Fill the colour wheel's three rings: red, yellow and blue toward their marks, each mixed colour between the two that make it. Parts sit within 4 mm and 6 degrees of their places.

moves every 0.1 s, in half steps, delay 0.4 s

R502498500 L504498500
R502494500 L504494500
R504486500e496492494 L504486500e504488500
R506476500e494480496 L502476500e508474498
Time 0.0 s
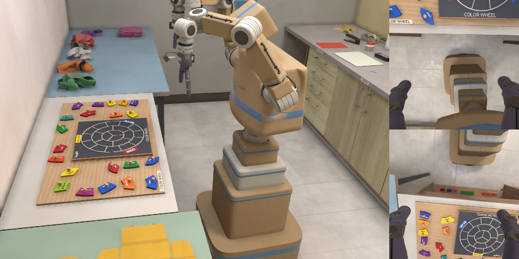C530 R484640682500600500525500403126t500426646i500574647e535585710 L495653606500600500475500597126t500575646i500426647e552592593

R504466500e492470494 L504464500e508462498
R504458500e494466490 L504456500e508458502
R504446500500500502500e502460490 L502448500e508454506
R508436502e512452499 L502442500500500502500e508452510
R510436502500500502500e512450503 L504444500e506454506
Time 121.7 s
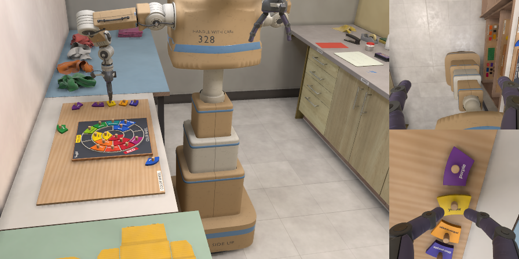C530 R395711704500600500468500595028t500477646i500522646e388606664 L574599599500600500402500481126t500575646i500426647e591536662

R498524504t500504500i500496500
R500520504t500504500i500496500
R502512502t500504500
Rt500504500i500496500
Rt500504500i500496500
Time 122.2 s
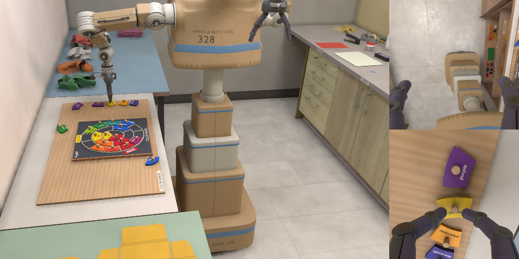C530 R394715704500600500468500595020t500482646i500518646e388609665 L574599599500600500402500481126t500575646i500426647e590536662

R500492502t500504500i500496500
R500476500t500499500i500499500
R502458498t500505497i500491496
R501448484t500511495i500482492
R498444466498502500500t500516493i500478489
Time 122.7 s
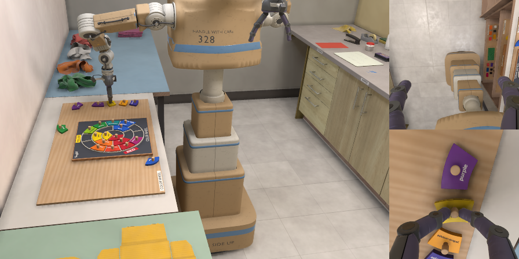C530 R394717704500600500468500595010t500487646i500514647e388610665 L574599599500600500402500481126t500575646i500426647e591536662

R495456440498504498500
R494472420500506498500
R493486398500508500500i500479490
R492494386500508500500
R490496378500508500500
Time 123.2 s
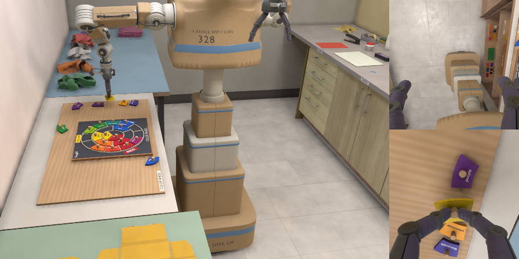C530 R394705697500600500469500595006t500489645i500512646e388596660 L574599599500600500402500481126t500575646i500426647e590536662

R490496380500508500500
R490496382500508500500
R490496380500508500500
R490496380500508500500
R490498380500508500500
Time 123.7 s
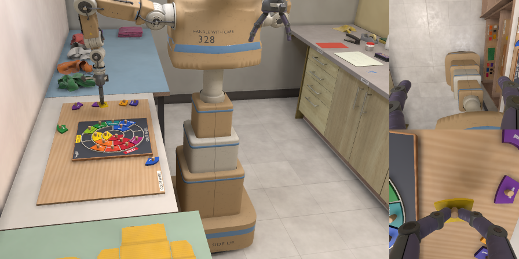C530 R391704667500600500476500597006t500489645i500512646e392579654 L574599599500600500402500481126t500575646i500426647e591536662

R492498380500508500500
R492496380500508500500e490540496
R493496390500508500500
R493498406500506502500
R494508428498504502500
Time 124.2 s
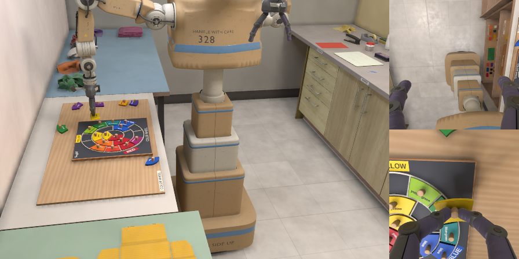C530 R388704636500600500483500599006t500489645i500512646e393579651 L574599599500600500402500481126t500575646i500426647e591535662

R498518450
R499524470500502500500
R499526488
R502516498
R502502502498500502500
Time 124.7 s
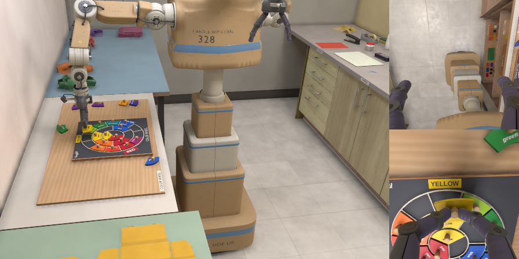C530 R386706612500600500488500599006t500489645i500512646e390595651 L574599599500600500402500481126t500575646i500426647e591535663

hold
R502496504
hold
R500500502502504498500
R500504502504508496500
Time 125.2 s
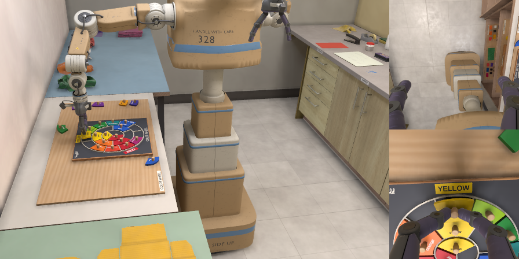C530 R386710610500600500489500599006t500489645i500512646e390604652 L574599599500600500402500481126t500575646i500426647e591535663

R502508504
R504510504
R502508504500500500500
R502506504
hold
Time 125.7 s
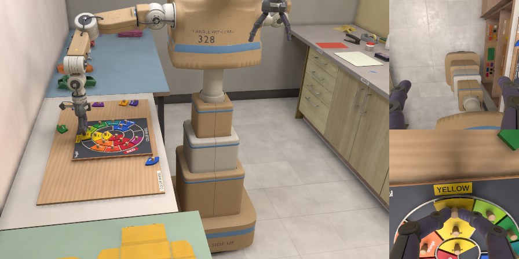C530 R386712610502600502493498600006t500489645i500512646e390609652 L574599599500600500402500481126t500575646i500426647e591535663

hold
hold
Rt500507497i500489496
Rt500501500i500499500
Rt500498500i500502500
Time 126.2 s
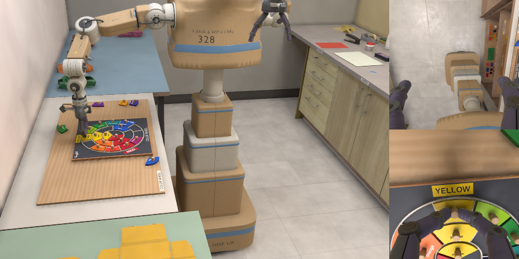C530 R386714610502600502493498600008t500488645i500513646e391611652 L574599599500600500402500481126t500575646i500426647e591535663

R502492504t500496500i500504500
R502480504t500491500i500508500
R498466504500502500500t500491500i500509500
R489460511500510500500i500506500
R477466521500520500500
R456478536500534502500
R434488549500548502500
R415494562498562502500
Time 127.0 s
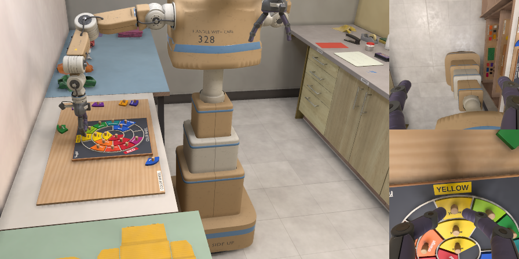C530 R385709611502600502495498600027t500478646i500522646e390604652 L574599599500600500402500481126t500575646i500426647e591535663

R405496567498568502500
R409494565498566502500
R423498558498558502500
R440508545500544504500
R456520534500532504500
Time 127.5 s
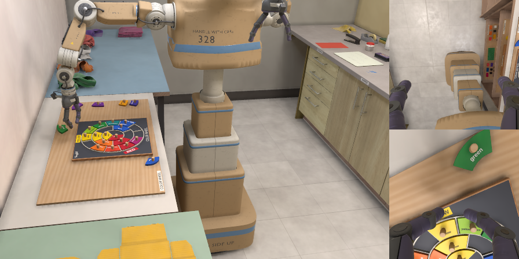C530 R367707623501600501540498592028t500477645i500522646e390592651 L574599599500600500402500481126t500575646i500426647e591535663

R475522523500520502500
R489516515500512500500
R496506506
hold
R504496504498500502500
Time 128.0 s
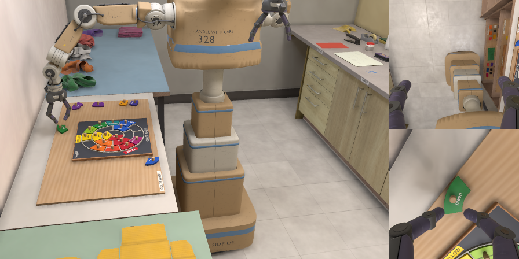C530 R352710633500600500570499571028t500477645i500522646e389599654 L574599599500600500402500481126t500575646i500426647e591535662

hold
hold
R502496504500500500500
hold
hold
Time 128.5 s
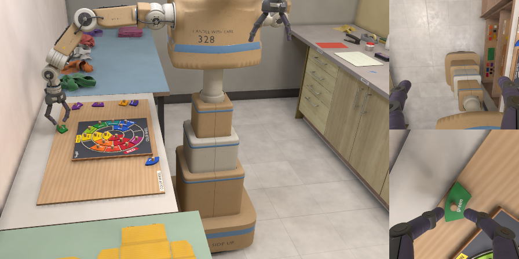C530 R351712633500600500572500569028t500477645i500522646e389600654 L574599599500600500402500481126t500575646i500426647e591535662

R502508500t500504501i500496501
R500522498
R500526502t500504500i500496500
R502520504t500506500i500494500
R504510504t500506500i500494500
Rt500505500
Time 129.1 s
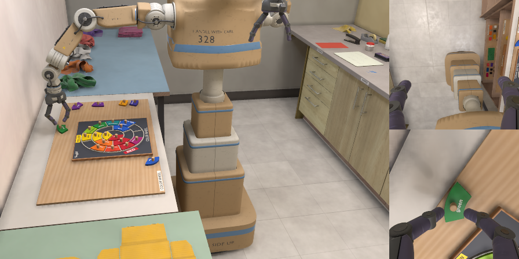C530 R351713633500600500572500569025t500479646i500521647e389605654 L574599599500600500402500481126t500575646i500426647e591535662

Rt500505500i500495500
R502492506t500504498i500495498
R504476504t500507497i500490496
R506456504500504500500t500507497i500489495
R520442503500514500500t500509497i500487495
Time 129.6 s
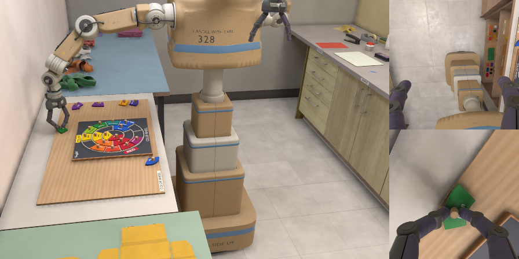C530 R351717633500600500572500569011t500486646i500514647e390609655 L574599599500600500402500481126t500575646i500426647e591535662

R538440502500526500500t500510496i500486494
R562450501500544500500t500510496i500485494
R580468500500560500500t500511495i500483493
R598484497500574498500
R610492497500584498500t500513495i500481492
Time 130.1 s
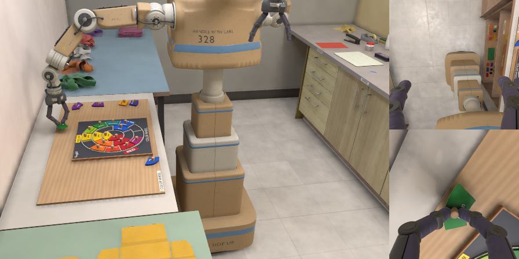C530 R353709633500600500576500565008t500488646i500512646e390594653 L574599599500600500402500481126t500575646i500426647e591535662

R618496496500588498500t500513494i500480491
R614498496500586500500t500514494i500479490
R606498497500580500500t500515493i500478489
R592498497500570498500
R572508496500556498500t500514494
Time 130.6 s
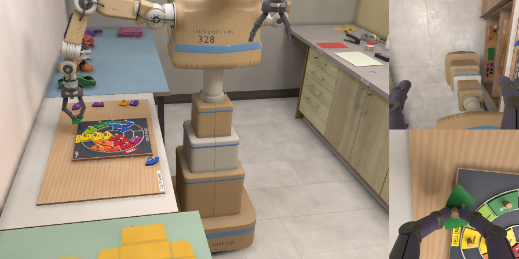C530 R376704632499600500600501509007t500489646i500512646e391583655 L574599599500600500402500481126t500575646i500426647e591535662

R552518499500542498500i500479490
R532526500500526498500
R518528501500512498500
R508518504500504500500
Rt500513494i500480491
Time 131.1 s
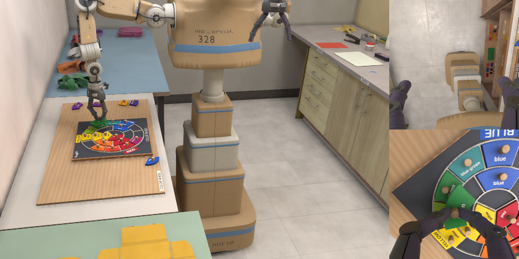C530 R400705630499600500586501449007t500489646i500512646e390587655 L574599599500600500402500481126t500575646i500426647e591535662

hold
hold
R500500500500502500500
R500506498
R500510500
